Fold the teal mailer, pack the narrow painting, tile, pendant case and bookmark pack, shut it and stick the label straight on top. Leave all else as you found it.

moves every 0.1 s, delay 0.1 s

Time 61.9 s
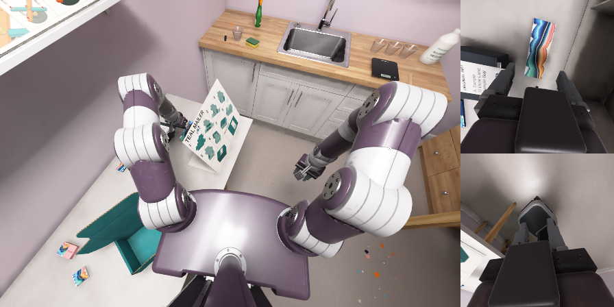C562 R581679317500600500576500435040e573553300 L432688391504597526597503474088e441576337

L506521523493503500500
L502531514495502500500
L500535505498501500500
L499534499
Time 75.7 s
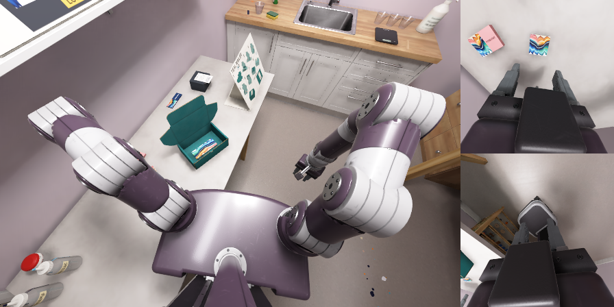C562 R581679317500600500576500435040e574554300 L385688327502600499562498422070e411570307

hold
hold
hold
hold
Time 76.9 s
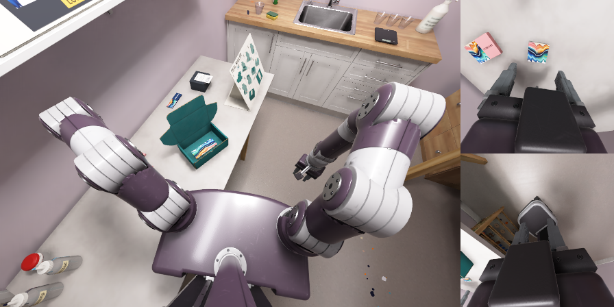C562 R581679317500600500576500435040e573554301 L388694330501600499563499423082e411573310

L508528504
L503528501
L501522499
L501514499
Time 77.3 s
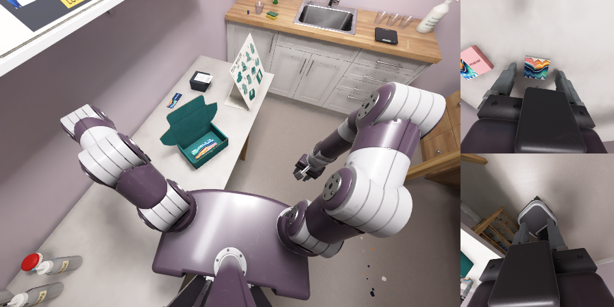C562 R581679317500600500576500435040e573554300 L391707332502600499565498424082e410584315

L500506499
hold
hold
hold
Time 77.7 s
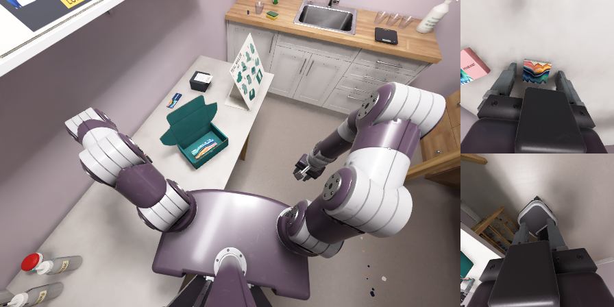C562 R581679317500600500576500435040e573554300 L391709332501600499565498424082e409587316

L501499499500500500460
L501499499500500500460
L501499499501500500460
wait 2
L500499499500500500461
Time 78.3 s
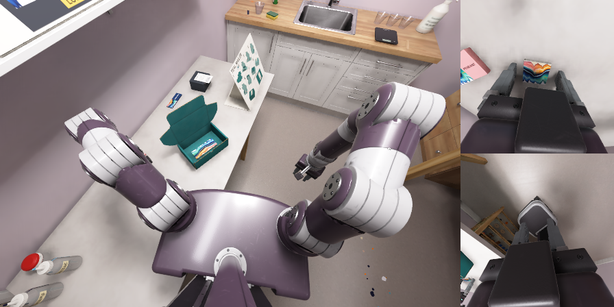C562 R581679317500600500576500435040e573554300 L391710332501600500565499424080e409587315

hold
hold
L501495499
L501475499500500500490
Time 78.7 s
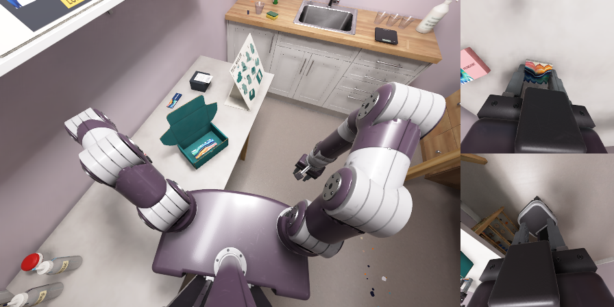C562 R581679317500600500576500435040e573554300 L391709332502600500565499424049e409587315

L503455496
L512452486
L523459475499499500500
L532470468
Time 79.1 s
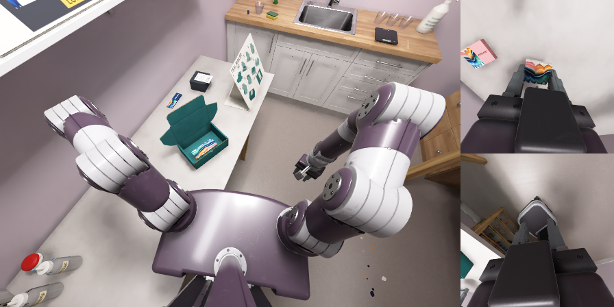C562 R581679317500600499576500435040e573554300 L395692328501600500565500424049e413573311

L538479467
L544486481
L549490498
L547495517
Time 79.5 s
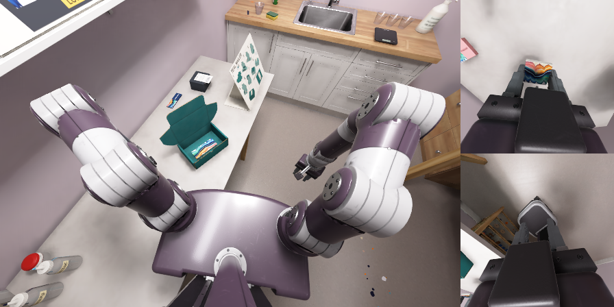C562 R581679317500600500576500435040e573554301 L412684319500600500565500424049e424560305

L544498531
L541500537501499498500
L540500539
L540500539
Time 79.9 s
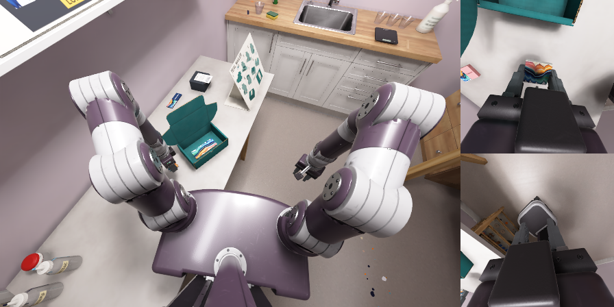C562 R581679317500600500576500435040e573554300 L430683332500600499566499425049e437559313

L540500540501500499500
L540500539
L540499539
L540499540
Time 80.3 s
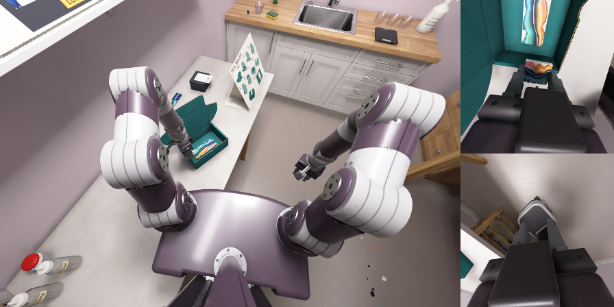C562 R581679317500600500576500435040e573554300 L447684350500600499566499425049e450562323

L540500539501499499500
L540500538
L537500536
L523500522
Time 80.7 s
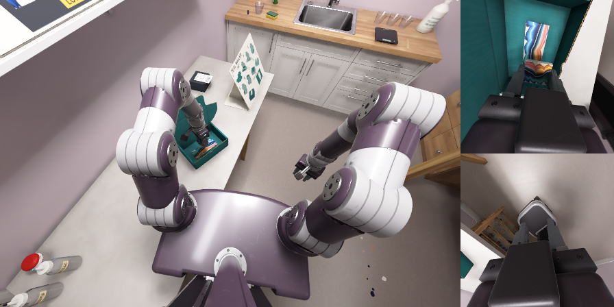C562 R581679317500600500576500435040e573554300 L464684367500600499567499426049e461567330

hold
hold
L499499499
L501501501
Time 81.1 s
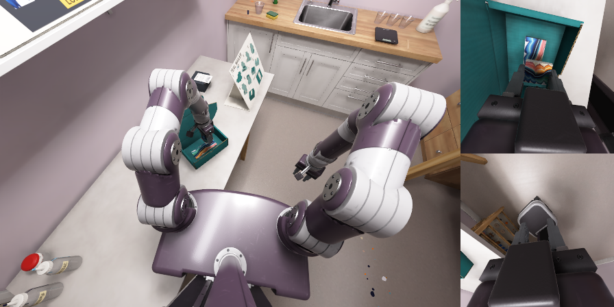C562 R581679317500600500576500435040e573554300 L468684371501600500567499426049e464569332

L505509509
L508518516
L507525514
L504528508
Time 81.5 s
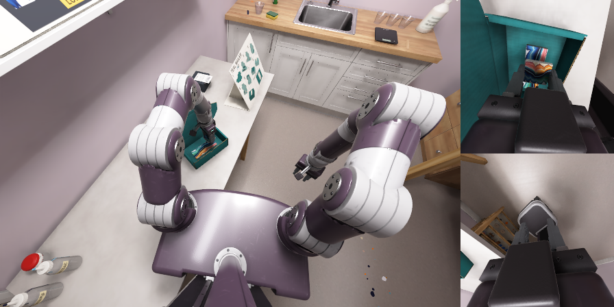C562 R581679317500600500576500435040e573554300 L470690376501600499567499426049e465574336

L501530503
L500529500
L500521499
L500512498
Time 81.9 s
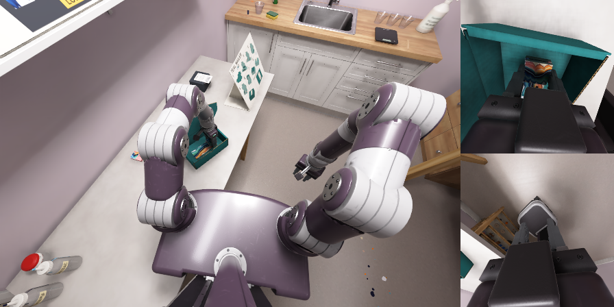C562 R581679317500600500576500435040e573554300 L471703377501600499567499426049e467586340

L499506499
L499503499
hold
hold
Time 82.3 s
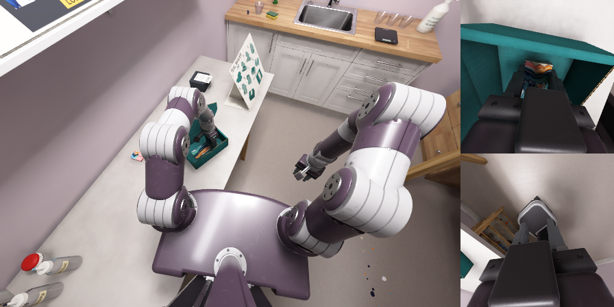C562 R581679317500600500576500435040e573554300 L471705378501600500567499426049e466589341

L500501499500500500515
hold
hold
hold
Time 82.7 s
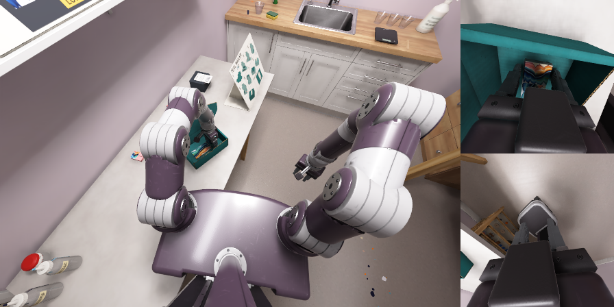C562 R581679317500600500576500435040e573554300 L471706378501600500567499426064e467589341

L499495498
L499475497
L498455494
L487455482
